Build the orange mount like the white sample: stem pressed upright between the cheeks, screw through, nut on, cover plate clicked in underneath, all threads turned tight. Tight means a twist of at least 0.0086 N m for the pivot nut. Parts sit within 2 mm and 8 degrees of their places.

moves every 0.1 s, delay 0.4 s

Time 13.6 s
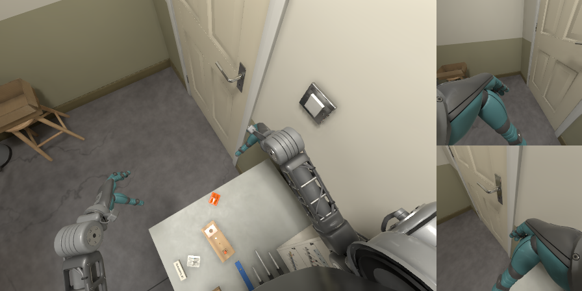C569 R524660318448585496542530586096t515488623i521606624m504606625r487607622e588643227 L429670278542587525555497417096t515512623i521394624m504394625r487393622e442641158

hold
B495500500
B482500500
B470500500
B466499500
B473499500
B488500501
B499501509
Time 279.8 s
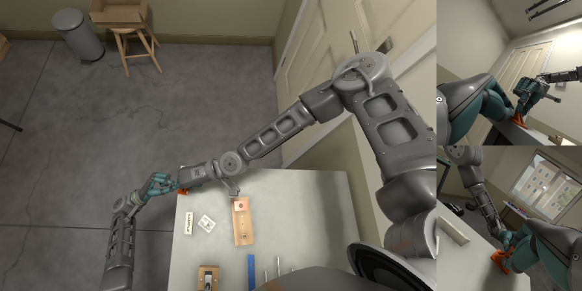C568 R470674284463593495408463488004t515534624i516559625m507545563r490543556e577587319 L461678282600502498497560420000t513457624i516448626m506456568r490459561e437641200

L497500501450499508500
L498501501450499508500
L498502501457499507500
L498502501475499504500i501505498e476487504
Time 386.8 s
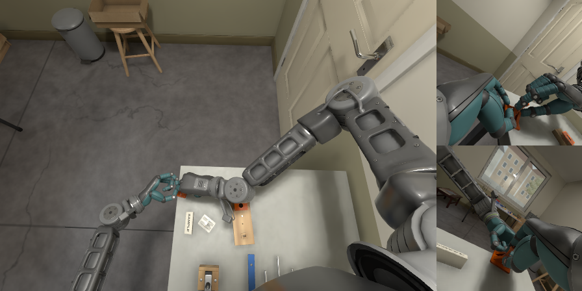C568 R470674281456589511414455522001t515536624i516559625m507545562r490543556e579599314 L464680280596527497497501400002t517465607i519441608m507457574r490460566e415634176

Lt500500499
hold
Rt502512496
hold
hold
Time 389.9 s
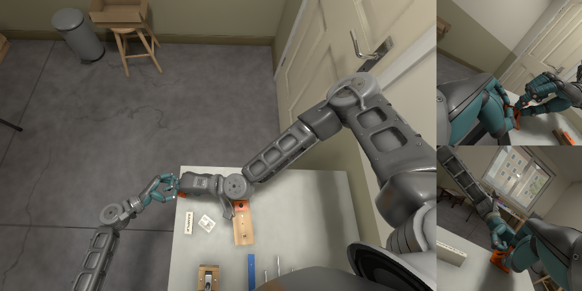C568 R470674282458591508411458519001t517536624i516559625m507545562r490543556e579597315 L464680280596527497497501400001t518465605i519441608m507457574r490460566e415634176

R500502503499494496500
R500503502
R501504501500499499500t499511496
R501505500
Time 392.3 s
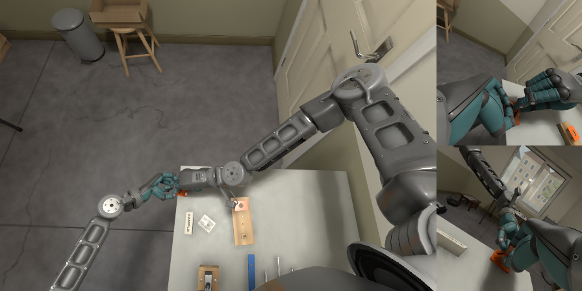C568 R470674283461592501408461506001t516537623i516560625m507545562r490543556e579592317 L464680280590541484496471404000t517463606i518442609m506457573r490460566e403624181

Lt501497498i501504497m500499499r500500498
Lt501494496i501506496m500500497r500500497
L501500499501500500500r500500497
L501500499506502499500t501493496i501507496m500500497r500500497
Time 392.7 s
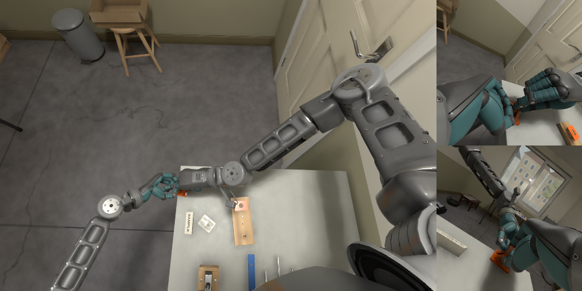C568 R470674283461592501408461506001t516537623i516560625m507545562r490543556e579592317 L464680280590540485496473404000t517461607i519446609m506457574r490460566e403625181

L501500500511504497500m500500497r500500497
L501500500514505496500m500500497r500500497
Rt498510497i503485495 L501500500515505496500
L501499500514504497500m500500497r500499497
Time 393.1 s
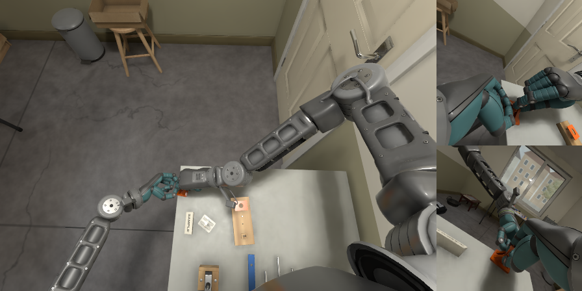C568 R470674283461592501408461506001t516537623i516560625m507545562r490543556e579592317 L464680280590541485495475403000t517461606i519446608m506457571r490459563e404625181

L501499499514504498500
L501499499515505498500m500500497r500499497
L501499500515505498500
L502499500513504498500m500499498r500499498
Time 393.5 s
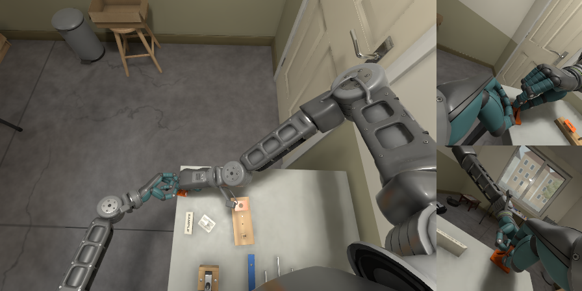C568 R470674283461592501408461506001t516536623i516560625m507545562r490543556e579592317 L464680280591539486487495401000t517461606i519446608m506457567r490459560e409630180

L502499500512504498500
L501499500512504499500
L501499500510504499500e504503506
L501500499506502500500
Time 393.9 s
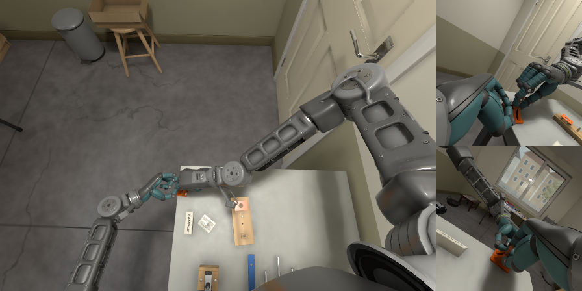C568 R470674283461592501408461506001t516536623i517560625m507545562r490543556e579592317 L465680280591539489481516403000t517461606i519446608m506457564r490458556e414634180

hold
hold
L501500499500499500500t501494497i501505498m500499500
L501500498500498500500t500498499i500502499m500499500
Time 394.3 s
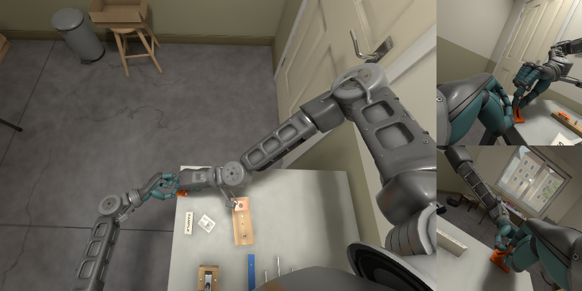C568 R470674283460592501408461506001t516536623i517560625m507545562r490543556e579592317 L464680280592539490477531408000t517461607i519446608m506456563r490457555e418636183

Lt500501500i500499500m500501500
L501500499498499500500t500504500i500497500m500501500
L501500499493497500500
L500501499487496501500
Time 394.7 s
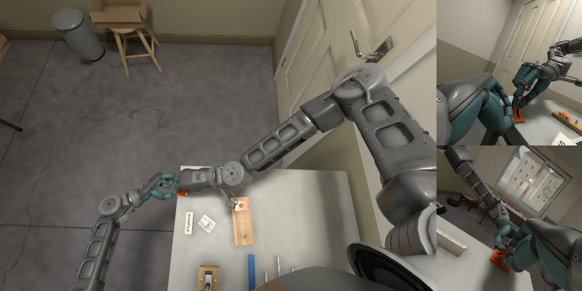C568 R470674283461592500408461506001t516536623i517560625m507545562r490543556e579592317 L464680280592539492478533408000t517461607i519446608m506455563r490457555e418636182

L500501499484495501500i499498501
L501500500483494501500
L501500499483495502500i499498500
L500500499484495502500
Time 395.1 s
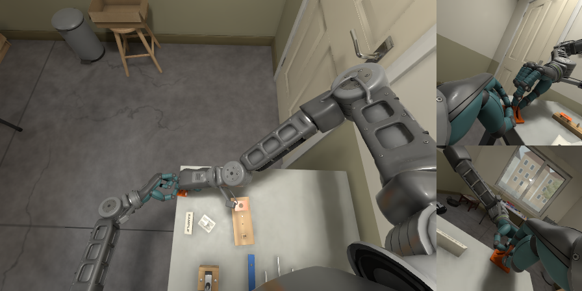C568 R470674283461592501408461506001t516536623i517560625m507545562r490543556e579592317 L465680280592539492481526405000t517464607i519444607m506456563r490457555e417635181

L500501500484495503500e482486500
Rt500510497 L501501500484495503500
L501500500485495503500i500501500
L501500499488496503500
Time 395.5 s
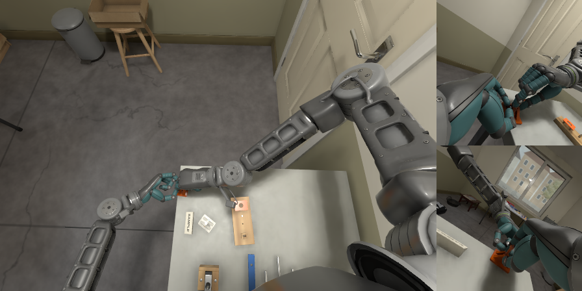C568 R470674283461592501408461506001t516536623i517560625m507545562r490543556e579592317 L464680280592539489488502401001t517465607i518442608m506456563r490457555e412632178

L501500499493498502500t501499500
hold
hold
L501500500500500500500t500495500i500505500m500500511r500502511
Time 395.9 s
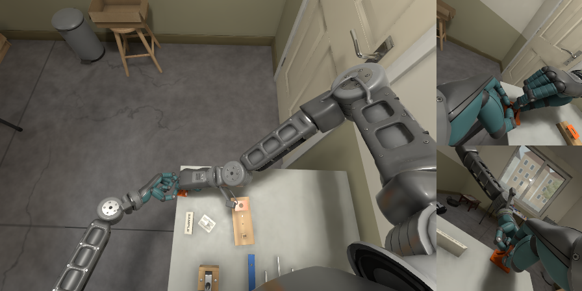C568 R470674283461592501408461506001t516536624i517560625m507545562r490543556e579592317 L464680280591540487496479402002t517465606i518442608m506456563r490457555e405626179

hold
Lt500496500i501505500
L502501500t500501500i500501500m500500503r500500502
Lt501499498i501502498m500500501
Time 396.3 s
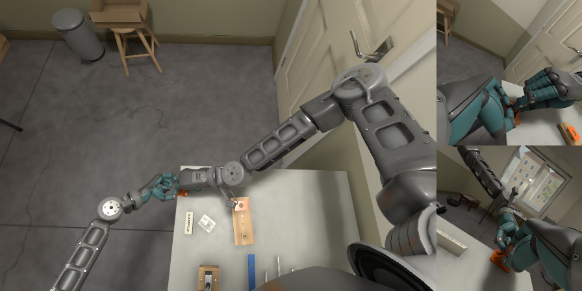C568 R470674283461592501408461506001t516536624i517560625m507545562r490543556e579592317 L464680280591540487497475403000t518465606i519444608m506457566r490459558e403625180

Lt501496497i501504497m500500497r500500497
Lt501494497i501506497m500500497
Lm500500497r500500497
L501500499501500500500m500500497r500500497
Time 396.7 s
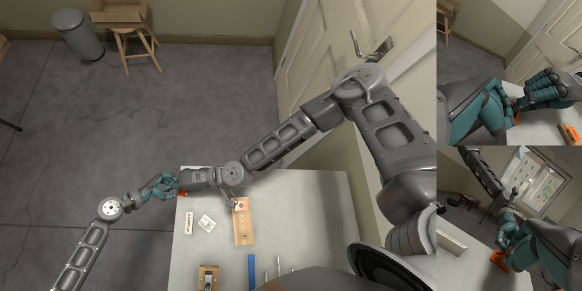C568 R470674283461592501408461506001t516536624i517560625m507545562r490543556e579592317 L464680280591540487497475403000t517462606i519446608m506457574r490460566e403625180

L501500499506502499500t501493497m500500497r500500497
L501500499512504497500m500500497r500500497
L501500500515505496500
L501500500516505497500m500500497r500499497
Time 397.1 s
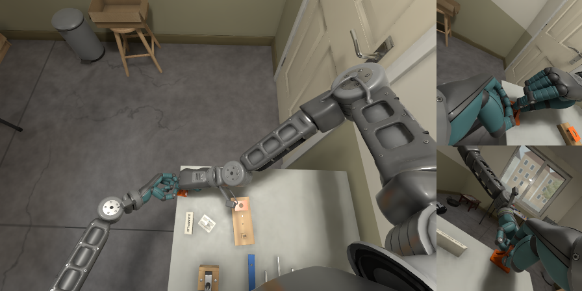C568 R470674283461592501408461506001t516536624i517560625m507545562r490543556e579592317 L464680280591540487497475403000t517462606i519447608m506456571r490459563e403625180

L501500499516505498500
L501500499516505498500m500500497r500499498
L501500499516505498500
L501500499516505498500m500499498r500499499
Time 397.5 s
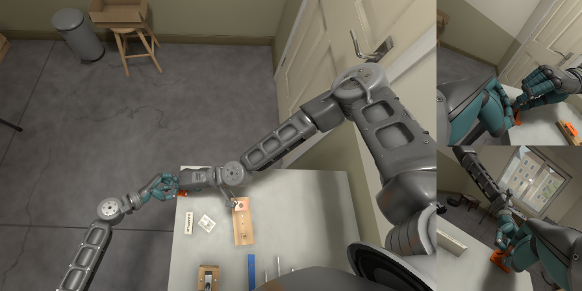C568 R470674283461592501408461506001t516536624i517560625m507545562r490543556e579592317 L464680280591539489491492401000t517462606i519447608m506456567r490459559e407628179

L501500499516505499500
L501500499514505499500
L501500499509503500500
hold
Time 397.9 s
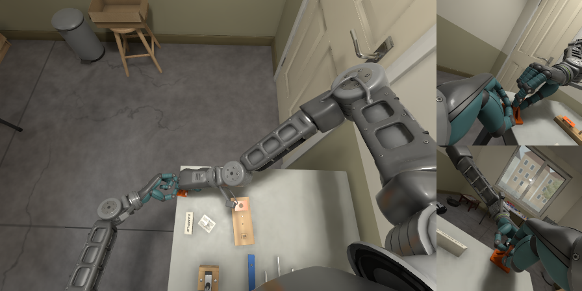C568 R470674283461592501408461506001t516536624i517560625m507545562r490543556e579592317 L464680280592539491484516403000t517462607i519447608m507456564r490458557e414633179

Rt501510497
hold
Lt501495497i501505498
Lt500498499i500502499
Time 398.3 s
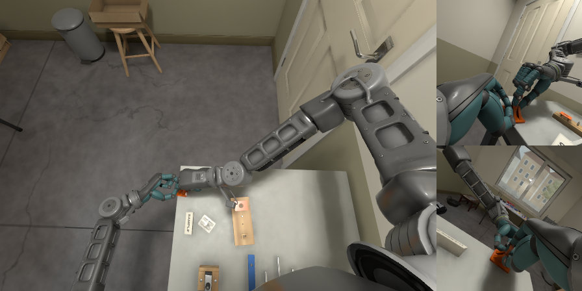C568 R470674283461592501408461506001t516536624i517560625m507545562r490543556e579592317 L464680280592539493479532408000t517462607i519447608m507455563r490457556e418636181

Lt500501500i500499500
Lt500503500i500497500
Li500497500
Lt500503500
L501501499499500500500
L501501499493498500500t500502501i499498501
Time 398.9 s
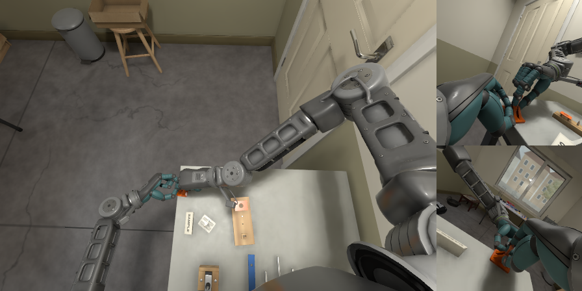C568 R470674283461592501408461506001t516536624i517560625m507545562r490543556e579592317 L465680280592539493479532408000t517462607i519446607m507455563r490457556e418636181

L500501499487496500500t500502501e489493496
L500501499485495501500t500502501i499498501
L500500500485495501500
L501500500484495501500t500499500
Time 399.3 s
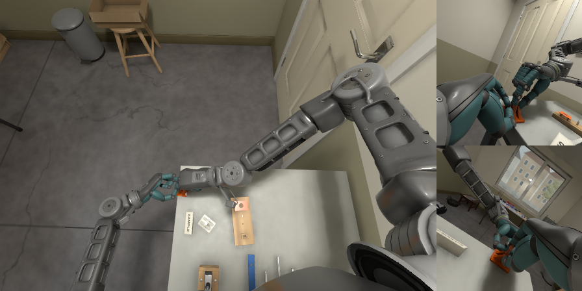C568 R470674283461592501408461506001t516536624i517560625m507545562r490543556e579592317 L465680280592539493479532408000t518464606i519444607m507455563r490457556e418636181

L501500499484495502500i500499501
L501500499485495503500t500498500
L501500500485495503500
L501501500484495503500
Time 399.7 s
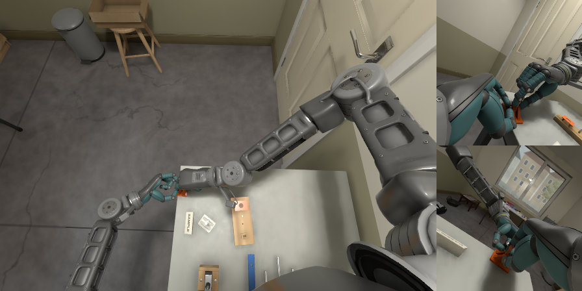C568 R470674283461592501408461506001t516536624i517560625m507545562r490543556e579592317 L464680280592538491485512402002t517466607i518443608m507455563r490457556e413633179

L501500500486496503500
L501500500491497502500t500499500
Li500501499
hold
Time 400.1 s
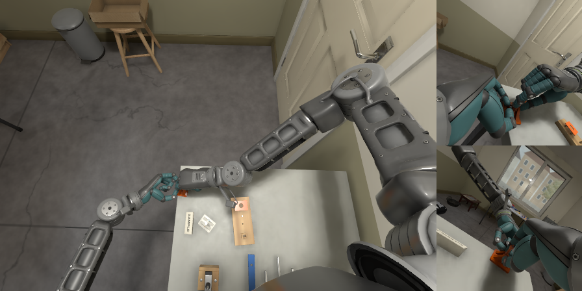C568 R470674283461592501408461506001t516536624i517560625m507545562r490543556e579592317 L464680280591539489493489401001t517465607i519443608m507455563r490457556e407628178

hold
L502500500499500500500t501495500i501505500m500501511r500502510
L502500500498500501500
Li500505500
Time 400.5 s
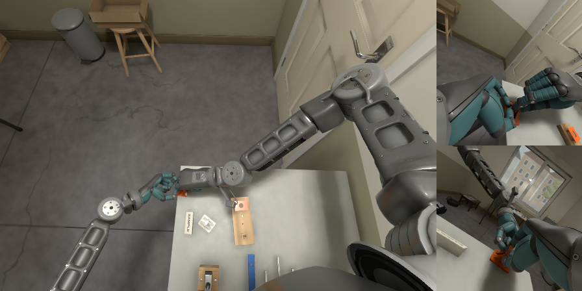C568 R470674283461592501408461506001t516536624i517560625m507545562r490543556e579592317 L464680280591540487498475403001t517465607i518443608m507455563r490457556e403625180

L502501499501501500500t500501499i500501499
R501505500 L502501499507502498500t501498498i501503498m499500500r500500499
L502501499513504497500t501495496i501505496m500500497r500500497
L501500499516505497500t501493496i501506496
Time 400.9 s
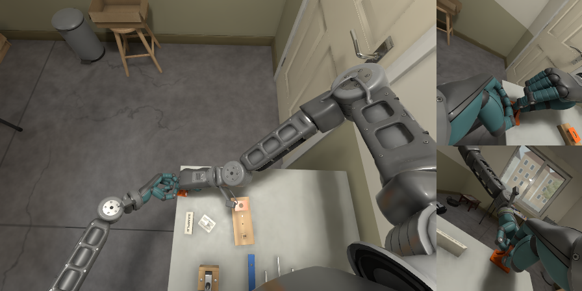C568 R470674283461592501408461506001t516536624i517560625m507545562r490543556e579592317 L464680280590541487498473404000t517462607i519446608m507457573r490460565e403624180

L501500500516506497500t501494497m500500497r500500497
L501500500517506497500m500500497r500500497
L501500500517505497500i501507497m500500497r500500497
L501500499517505498500m500500497r500500497
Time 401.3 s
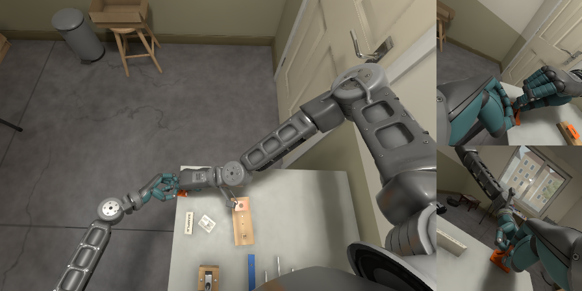C568 R470674283461592501408461506001t516536624i517560625m507545562r490543556e579592317 L464680280591540488494485401000t517462606i519446608m506456572r490459564e405627179

L501499499517505499500e510507505
L501499499517505499500t500493496m500500497r500499497
L501500499515505499500
L502500499509504499500m500500497
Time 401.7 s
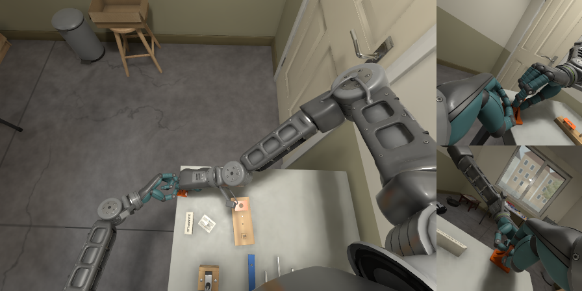C568 R470674283461592501408461506001t516536624i517560625m507545562r490543556e579592317 L465680280592538491486510402000t518463606i519447608m507456568r490459560e412632179

L502500499504502500500m500499498r500499499
hold
hold
L501500499500500500500i501507496m500499499r499499499
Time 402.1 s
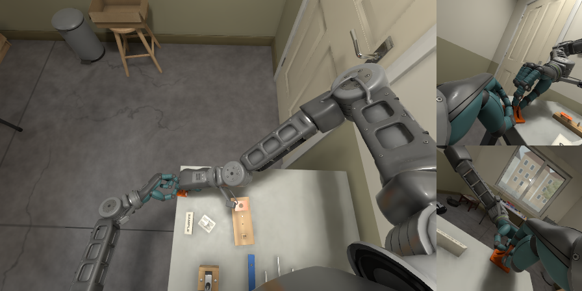C568 R470674283461592501408461506001t516536624i517560625m507545562r490543556e579592317 L464680280592539493479532408000t518462606i519447608m507456565r490458557e417635181

hold
Rt502509497
hold
L500500499500500500500
hold
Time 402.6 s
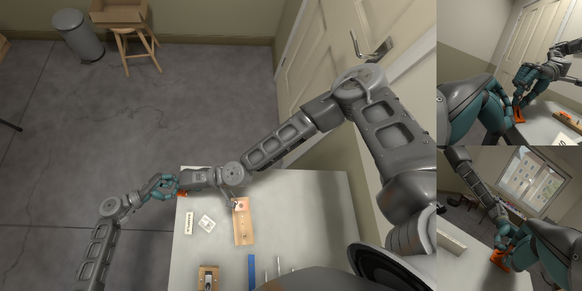C568 R470674283461592501408461506001t516536624i517560625m507545562r490543556e579593317 L464680280592539494479535409000t518462606i519447608m507455563r490457556e418636182

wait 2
Lt500494497
L501500499t500497499i501504498
L501500499499500500500t500501500i500499500
Lt500503500i500497500
Lt500505500i499496500
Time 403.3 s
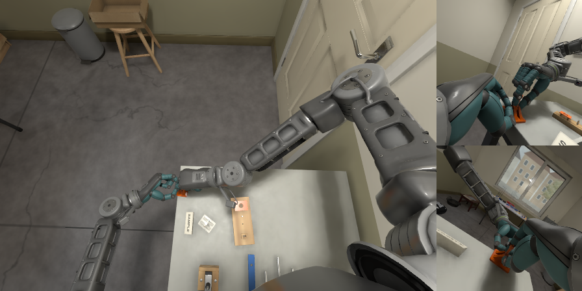C568 R470674283460592501408461506001t517536623i517560625m507545562r490543556e579593317 L464680280592539494479535409000t518462606i519447608m507454562r489457556e418636182

L501500499t500502500
hold
L501501499495499501500i499498500
L501501499489497501500
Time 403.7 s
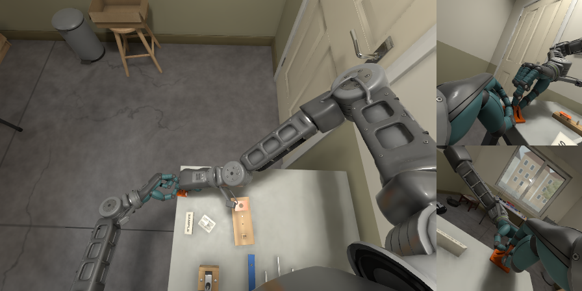C568 R470674283460592501408461506001t517536623i517560625m507545562r490543556e579593317 L464680280592539493479534408000t518463606i519446608m507454562r489457556e418636182

L500501499485495501500i499498501
L501500500483495501500
L500500500483495501500
L501500499483495502500
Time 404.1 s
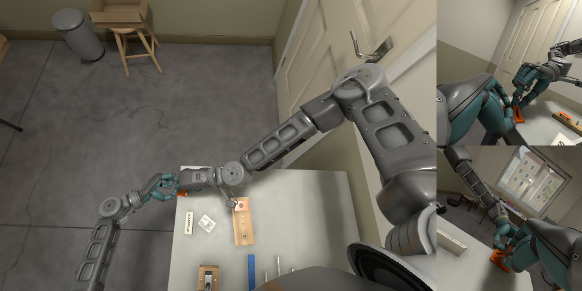C568 R470674283460592501408461506001t517536623i517560625m507545562r490543556e579593317 L465680280592539492480529407001t518465606i519443607m507454562r489457556e416635181

L500501499484494503500i499498500m500500501r500501501
L500501499484494503500i500498500m500501502
L501500499483495503500
L501500499483495503500m500501502r500500502e481484506
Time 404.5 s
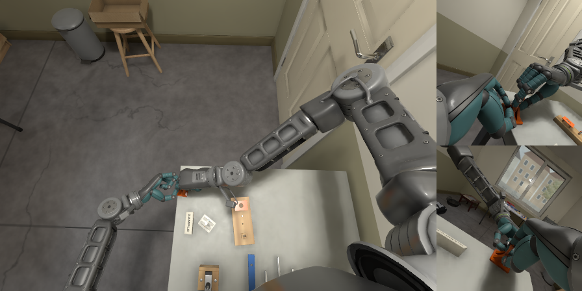C568 R470674283460592501408461506001t517536623i517560625m507545562r490543556e579593317 L465680280592538490486508401002t518465606i518442608m507454562r489457556e412632179

L501500499488496502500m500500501
L500500499495498501500i500501500
hold
hold
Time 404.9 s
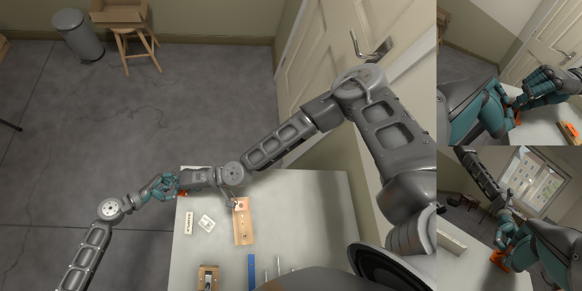C568 R470674283460592501408460506001t517536623i517560625m507545562r490543556e579593317 L464680280591540488494483402002t517465606i518440608m507455564r489458556e406627179

L501501500501501500500t500496501i501505500m500501509r501502508
L501501500502501500500
Li500505500
L502500499502500499500t500503500i500505500
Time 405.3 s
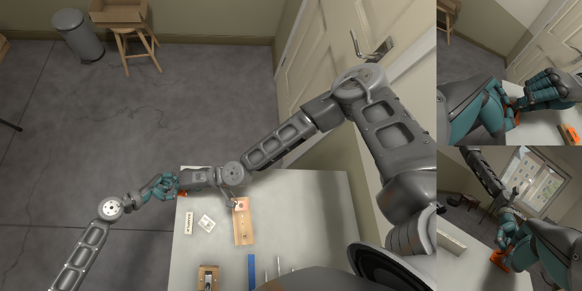C568 R470674283460592501408460506001t517536623i517560625m507545562r490543556e579592317 L464680280591540487498473404002t518465606i518440608m507455565r489457558e402623180

L502500500507502498500t500501498i500502498
L502500500512504497500t501496497i501505497m500500497r500500497
L502500499515505497500t501492496i501506496
L501499499516505497500t501493497m500500497r500500497
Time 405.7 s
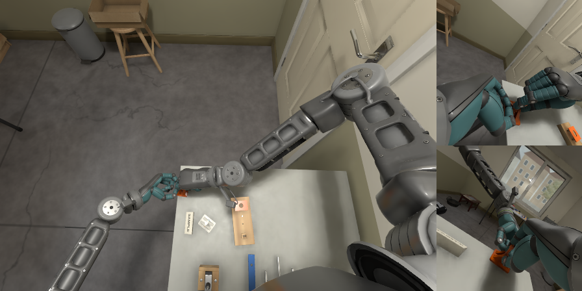C568 R470674283460592501408461506002t517536623i517560625m507545562r490543556e579592317 L464680280590541487497475403000t517462607i519446608m507457574r490460566e403624180

L501500500516505497500m500500497r500500497
L501500500516505498500m500500497r500500497
L501499499516505498500m500500497r500500497
L501499499516506499500m500500497r500500497
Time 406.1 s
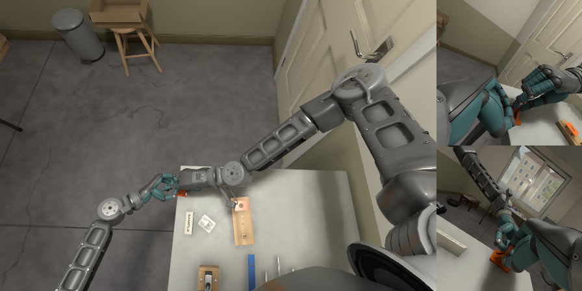C568 R470674283460592501408461506002t517536623i517560625m507545562r490543556e579592317 L465680280591539489491493401000t518463606i519447607m507456571r490459563e407628179

L501500499516506499500
L501500499515505499500m500500497r500499498
L501500499510503500500
hold
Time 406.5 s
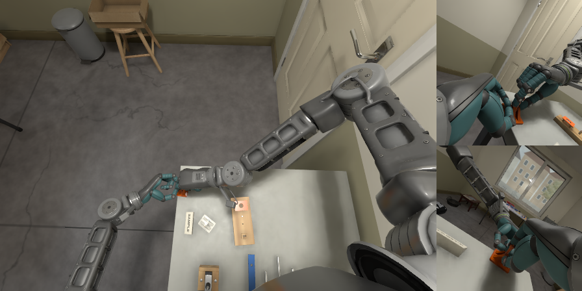C568 R470674283460592501408461506002t517536623i517560625m507545562r490543556e579592317 L465680280592539491484517403000t518462606i519447608m507456568r490459560e413633179

L501500499500500500500t501494497m500499498r500499499
hold
Lt500495498i501505497m500499499
Lt500499499i500502499m500500501
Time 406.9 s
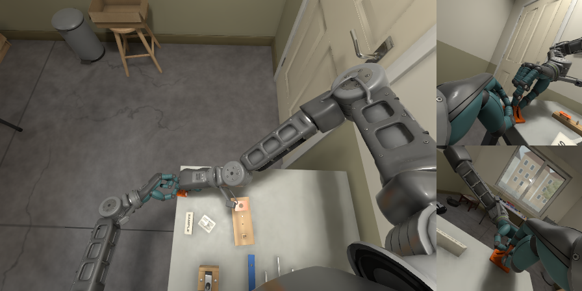C568 R470674283460592501408461506002t517536623i517560625m507545562r490543556e579592317 L465680280592539493478534409000t518461605i519447608m507456564r490458557e418636182

Lt500501500i500499500m500501501r500501501
Rt500509498i501484494 Lt500504500i499497500m500501501
Lt500506502i499495500
Lt500503500
Li499496501
